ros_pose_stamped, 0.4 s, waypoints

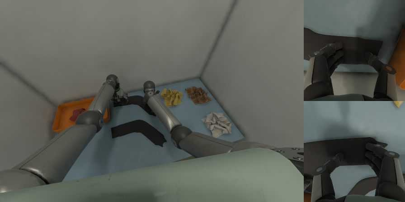R 599 -66 822, 1 0 -100, -78 -62 -1, 57, tips 0 -38 145, 23 37 147, 0 37 147, -23 37 147. L 694 161 819, 0 -1 -100, -7 100 -1, 56, tips 0 38 145, 23 -37 147, 0 -36 147, -23 -37 147. Base. Head -9 54. Camera 128 -10 1565, 57 -9 -81, -15 -99 0
right_pose: {position: {x: 0.5992, y: -0.0664, z: 0.8220}, orientation: {x: -0.900, y: 0.435, z: -0.004, w: 0.002}}
right_gripper: {position: 0.0571}
right_thumb: {thumb_x: 0.0000, thumb_y: -0.0380, thumb_z: 0.1449}
right_index: {index_x: 0.0230, index_y: 0.0365, index_z: 0.1466}
right_middle: {middle_x: 0.0000, middle_y: 0.0367, middle_z: 0.1467}
right_ring: {ring_x: -0.0230, ring_y: 0.0366, ring_z: 0.1467}
left_pose: {position: {x: 0.6936, y: 0.1610, z: 0.8194}, orientation: {x: 0.037, y: -0.999, z: 0.007, w: 0.001}}
left_gripper: {position: 0.0560}
left_thumb: {thumb_x: 0.0000, thumb_y: 0.0376, thumb_z: 0.1450}
left_index: {index_x: 0.0230, index_y: -0.0368, index_z: 0.1466}
left_middle: {middle_x: 0.0000, middle_y: -0.0361, middle_z: 0.1467}
left_ring: {ring_x: -0.0230, ring_y: -0.0366, ring_z: 0.1466}
base: {forward: 0.0000, left: 0.0000, turn_left: 0.000}
head: {pan: -0.152, tilt: 0.948}

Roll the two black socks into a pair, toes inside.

right_pose: {position: {x: 0.5987, y: -0.0663, z: 0.8168}, orientation: {x: -0.900, y: 0.435, z: -0.004, w: 0.002}}
right_gripper: {position: 0.0573}
right_index: {index_x: 0.0230, index_y: 0.0368, index_z: 0.1466}
right_middle: {middle_x: 0.0000, middle_y: 0.0363, middle_z: 0.1467}
right_ring: {ring_x: -0.0230, ring_y: 0.0362, ring_z: 0.1468}
left_pose: {position: {x: 0.6933, y: 0.1601, z: 0.8157}, orientation: {x: 0.037, y: -0.999, z: 0.007, w: 0.001}}
left_gripper: {position: 0.0566}
left_thumb: {thumb_x: 0.0000, thumb_y: 0.0380, thumb_z: 0.1451}
left_index: {index_x: 0.0230, index_y: -0.0375, index_z: 0.1466}
left_middle: {middle_x: 0.0000, middle_y: -0.0368, middle_z: 0.1467}
left_ring: {ring_x: -0.0230, ring_y: -0.0368, ring_z: 0.1466}
base: {forward: 0.0000, left: 0.0001, turn_left: 0.000}
